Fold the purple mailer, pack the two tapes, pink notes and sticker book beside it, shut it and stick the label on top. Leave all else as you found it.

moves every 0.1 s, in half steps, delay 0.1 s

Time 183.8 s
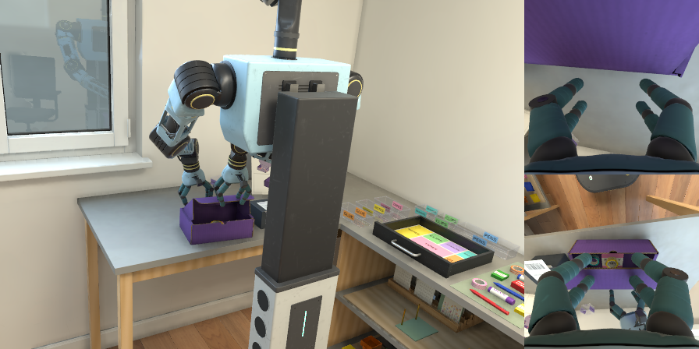C519 R486643607491597521409500458052t519466631i519534631m481534630r481466631e565607608 L452667654518597515411522460074t518545631i519455631m481455631r481545631e441586574

R503512495501500502500r500499499 L507520484
R502518496507500505500 L507510484
R502524496515500508500
R502528499522500510500r500500501 L504500492
R501532502527500511500m500501500
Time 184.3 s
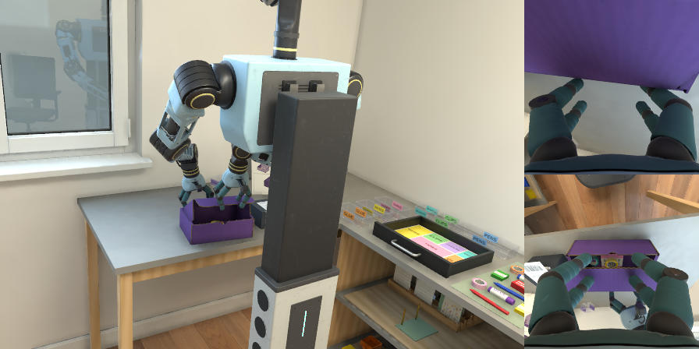C519 R486647606487595528409500458052t519466631i519534631m481534631r481465630e567607608 L454671652519597516412524460074t518545631i519455631m481455631r481545631e441588572

R500532503533500514500
R500530503534500516500
R500528503537500516500
R500526503535500517500
R500518503526500512500
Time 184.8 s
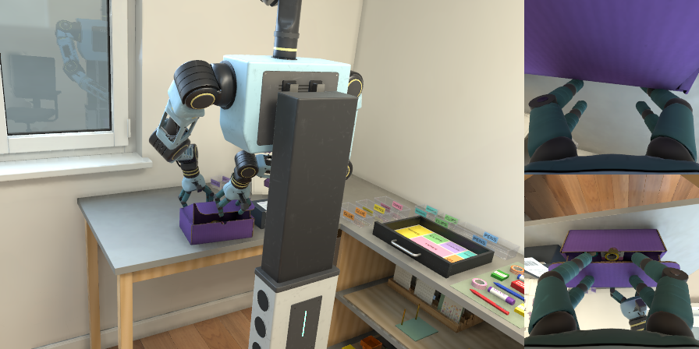C519 R486652607478585547409500458052t519466631i519535631m481534631r481466631e570606607 L454671651519597516411524460074t518545631i519455631m481455631r481545631e441588572

Ri500499500
hold
Rr500501500
R498502501
R498502501500500500500t500499500 Lt501500500
hold
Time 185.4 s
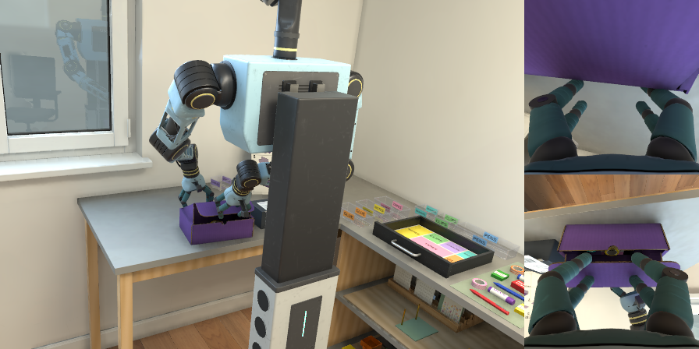C519 R486654608475580555409500458052t519466631i519534631m481534631r481465631e570607607 L454671652519597516411524460074t518545631i519455631m481455631r481545631e441588572

R498502504505500503500
R495502509516498507500 Lt501499501
R494504515526498512500
R494506518530498514500
R493508519533500517500r500501499 Lt500499500
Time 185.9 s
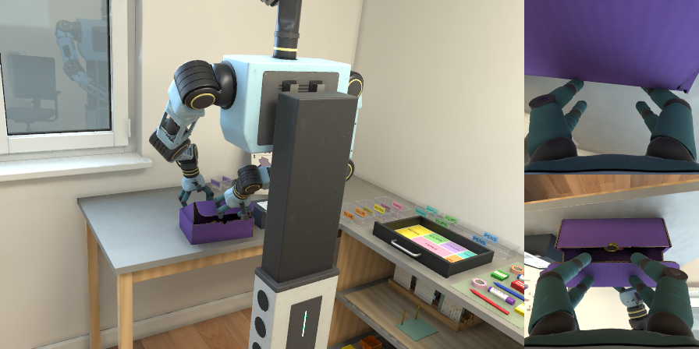C519 R486654609471573562410500457052t519465631i519534631m481534631r481465631e570607607 L453671652519597516411524460074t519546632i519455631m481455631r481545631e441588572

R491510518534500516500 Lt499500500i500502500m500501500r500498500
R490512519534500516500t499501500i500501500 Lt499497500i500507500m500507500r500493500
R490512519534500516500i500501501m500502501r500502500 Lt500494500i500511500m500511500r500489500
R491510518529500512500r500500501 Li500510500r500491500
L502500496i500506500m500504500r500497500
